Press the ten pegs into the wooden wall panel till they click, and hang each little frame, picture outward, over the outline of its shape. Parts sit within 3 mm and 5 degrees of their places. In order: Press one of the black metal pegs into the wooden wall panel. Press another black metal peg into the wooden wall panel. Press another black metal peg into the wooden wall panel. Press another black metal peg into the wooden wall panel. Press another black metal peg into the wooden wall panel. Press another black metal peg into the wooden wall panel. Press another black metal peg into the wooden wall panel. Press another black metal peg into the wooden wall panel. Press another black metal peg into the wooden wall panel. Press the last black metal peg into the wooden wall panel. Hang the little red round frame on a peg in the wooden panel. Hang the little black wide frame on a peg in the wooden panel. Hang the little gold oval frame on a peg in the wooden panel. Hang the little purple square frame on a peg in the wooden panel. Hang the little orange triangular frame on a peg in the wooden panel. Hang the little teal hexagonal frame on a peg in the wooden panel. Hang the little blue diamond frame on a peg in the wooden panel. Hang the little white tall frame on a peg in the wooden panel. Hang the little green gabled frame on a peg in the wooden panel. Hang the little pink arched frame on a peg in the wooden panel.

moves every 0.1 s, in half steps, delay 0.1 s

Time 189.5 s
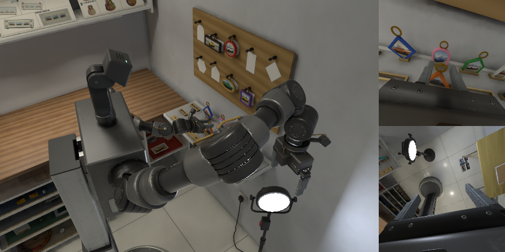C539 R570674399500600500538500407110e521607360 L526775592578534553556500417040e407749564

hold
L498498499500500500460
hold
hold
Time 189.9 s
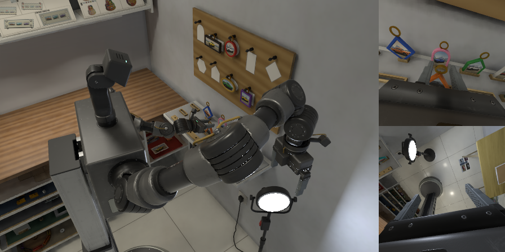C539 R570674399500600500538500407110e521607360 L526775592578534553556500417030e407749564

hold
hold
hold
L500472500
L500442500
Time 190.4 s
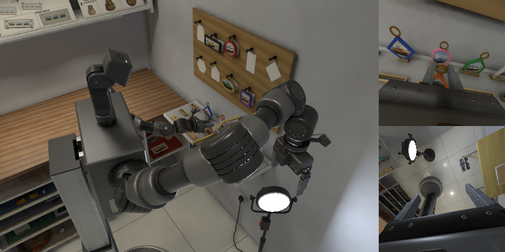C539 R570674399500600500538500407110e521607360 L526775592578534553556500417029e407748564

L502412501
L503396497e505470535
L511390487
L521392475
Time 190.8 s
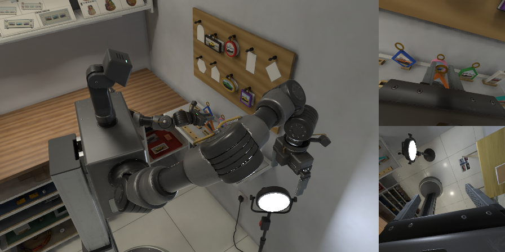C539 R570674399500600500538500407110e521607360 L527754591578534553556500417029e408743571

L537400460
L550410447e583498492
L560424436e604494487
L564436429e618482488
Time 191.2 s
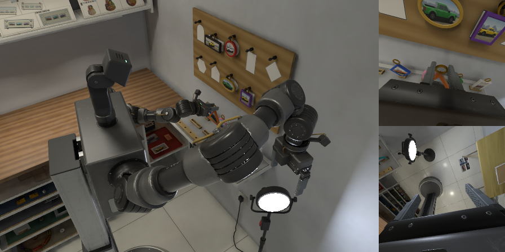C539 R570674399500600500538500407110e521607360 L534737582578534553556500417029e424742570

L568442426e634460493
L568442424e647428502
L568446426497500501500e650398505
L565448427e643368509
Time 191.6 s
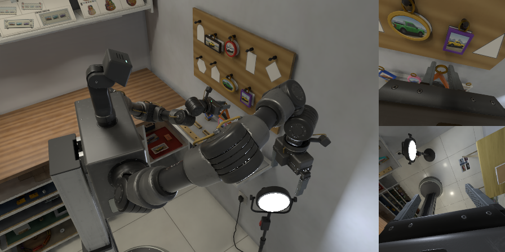C539 R570674399500600500538500407110e521607360 L548725567578534552555500417029e453729570

L566446430e624356502
L566442430e597382489
L566442425e575432466
L566444425500502500500e565472446
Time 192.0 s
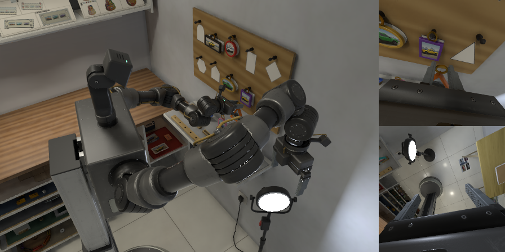C539 R570674399500600500538500407110e521607360 L562714553578534553556500417029e474706567

L571448440e556514424
L579454459e548542409
L570470486
L550486509
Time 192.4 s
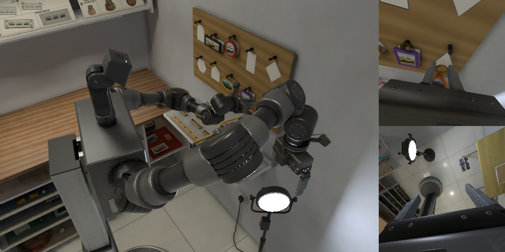C539 R570674399500600500538500407110e521607360 L578703542578535553556500417029e484711551

L525496515
hold
L498500506
hold
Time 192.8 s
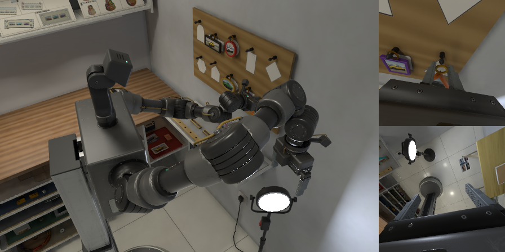C539 R570674399500600500538500407110e521607360 L582702544578534552556500417029e484715547

hold
hold
L500500500
hold
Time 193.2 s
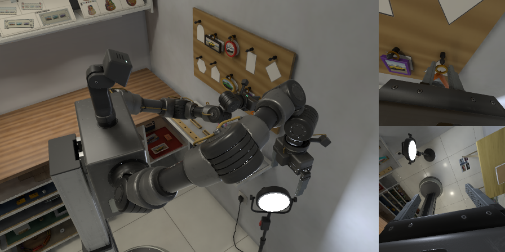C539 R570675399500600500538500407110e521607360 L583702544578534552556500417029e484715547

hold
L510498508
L524498517
L530500519
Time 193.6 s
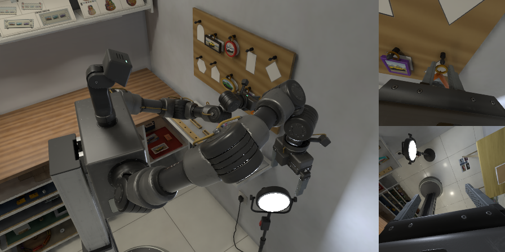C539 R570674399500600500538500407110e521607360 L584702545578534552556500417029e484717544

L530500519
L522502516
L514504513
L508506507500500500500
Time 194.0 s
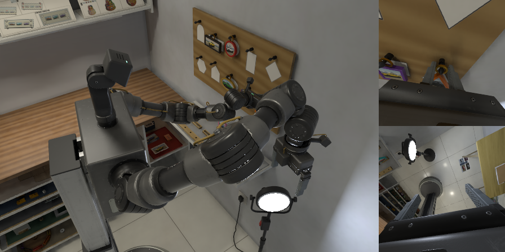C539 R570675399500600500538500407110e521607360 L589703549578534552556500417029e485719540

L503510503
hold
hold
hold
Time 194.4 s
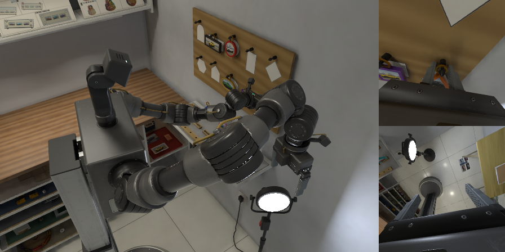C539 R570674399500600500538500407110e521607360 L590704549578535552556500417029e485720540

hold
L500500500500500500511
hold
hold
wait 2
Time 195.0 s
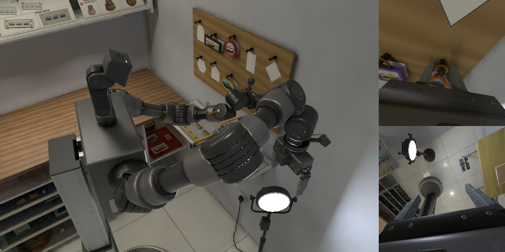C539 R570674399500600500538500407110e521607360 L590704549578535552556500417040e485720540

hold
L486498491500500500512
L462496476
L443502462
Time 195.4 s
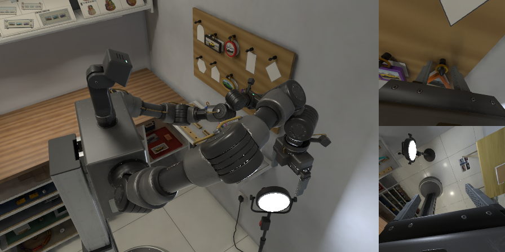C539 R570674399500600500538500407110e521607360 L589704548578535552556500417052e484719542

L435518455
L436536453e498430569
L442564459e498430563
L450588466e498446544
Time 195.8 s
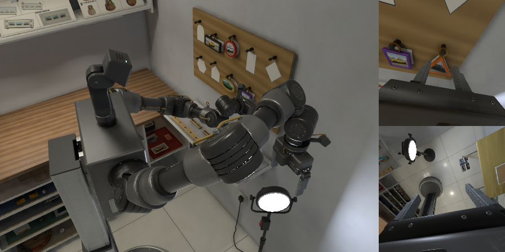C539 R570674399500600500538500407110e521607360 L576709538578534552555500417052e483707555

L456600468e500462523
L456600468e508464509
L457598466e515472494
L457598466e518482483
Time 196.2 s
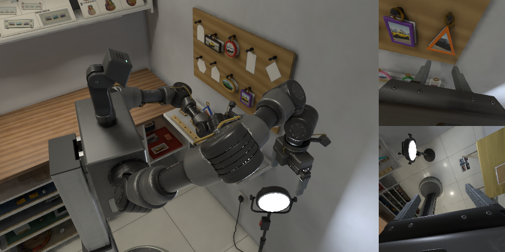C539 R570674399500600500538500407110e521607360 L567729532578534552556500417052e485699557

L460598467e520494473
L464600471e515512469
L474604478e503540472
L485608489e488570475
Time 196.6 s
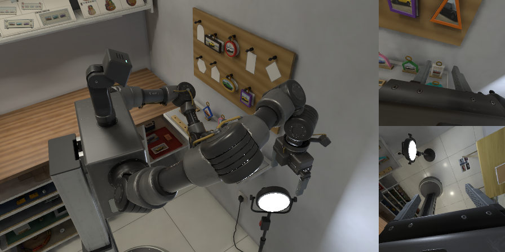C539 R570674399500600500538500407110e521607360 L559752525578534553556500417052e488701551

L499604497
L509592505
L511574510
L511548510
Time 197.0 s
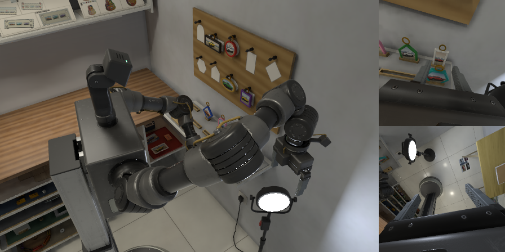C539 R570674399500600500538500407110e521607360 L560771525578535553556500417052e481720547

L507522504
hold
hold
hold
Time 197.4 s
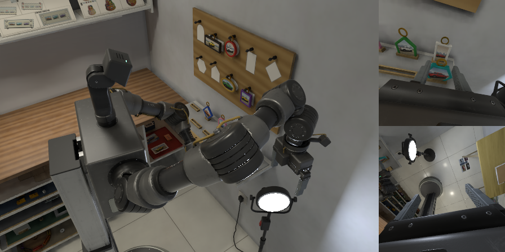C539 R570674399500600500538500407110e521607360 L561774526578535552556500417052e479723547

hold
L515504511501500498488
L531510521
L532514524
L527512520
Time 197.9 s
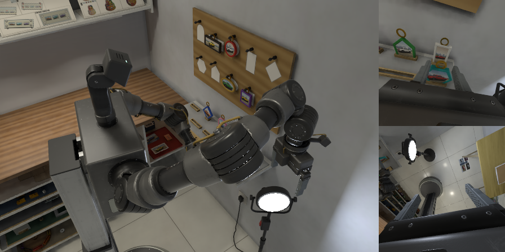C539 R570674399500600500538500407110e521607360 L565775528578534553556500417042e476727547

L515506511
L504502506
hold
L498500499500500500460
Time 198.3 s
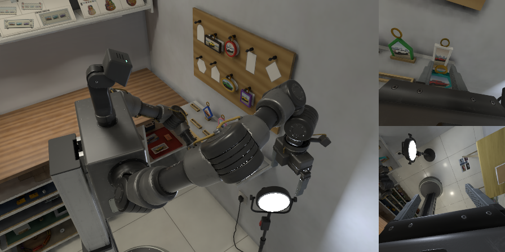C539 R570674399500600500538500407110e521607360 L567776531578534553556500417040e475728547

hold
hold
hold
hold
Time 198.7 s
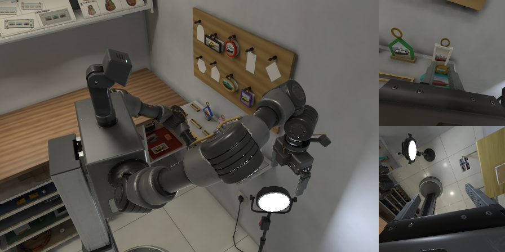C539 R570674399500600500538500407110e521607360 L567776530578534553556500417029e475728546

hold
L500468500
L502436501
L502406501
L496394505
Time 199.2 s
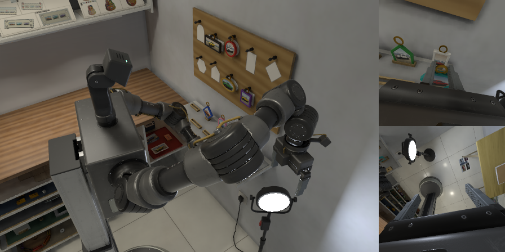C539 R570674399500600500538500407110e521607360 L567766530578534552556500417029e477722551

L488386521502500501500
L478394541
L465412564
L455430582
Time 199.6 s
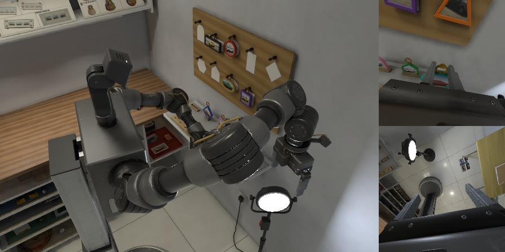C539 R570675398500600500538500407110e521607360 L562743540578534552555501417029e477707563

L446448596
L444460601
L444468603
L444472601e377532570
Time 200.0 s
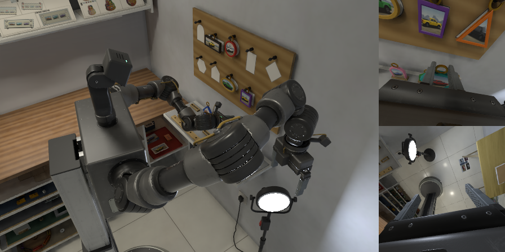C539 R570674399500600500538500407110e521607360 L552736557578534552556500417029e461704580

L446472598e365548555
L446470596e363550542
L447470594e368544527
L449470594e383528519
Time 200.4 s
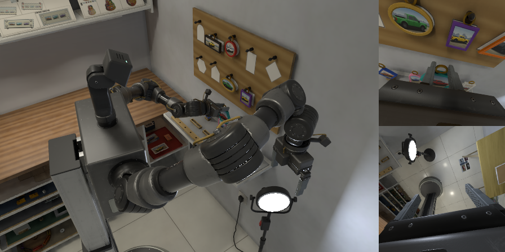C539 R570674399500600500538500407110e521607360 L541730577578534553556501417029e434714588

L446470596e395504521
L446470598e408474528
L442470601
L442470601
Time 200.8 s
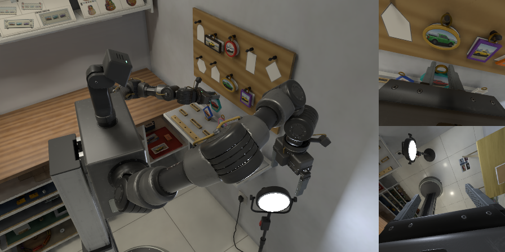C539 R570674399500600500538500407110e521607360 L530724597578534553556500417029e414710593

L442470601
L442470601
L443470599
L442468601
